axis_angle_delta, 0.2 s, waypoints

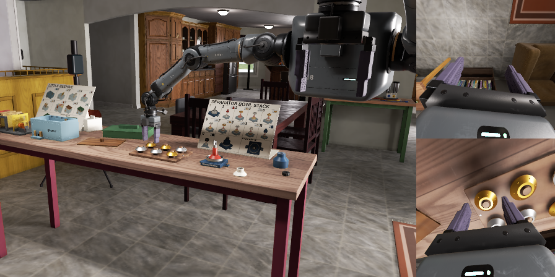R 18 -879 57, -1 0 -100, 0 100 0, 69. L 623 150 435, 0 0 -100, 0 100 0, 94. Base. Camera 1245 322 487, -80 -55 -24, -57 82 2

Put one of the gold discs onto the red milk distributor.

right position: 0.1 0.1 -1.9; gripper: 6.6
left position: 0.0 0.0 0.0
base: 0.0 0.0 0.0
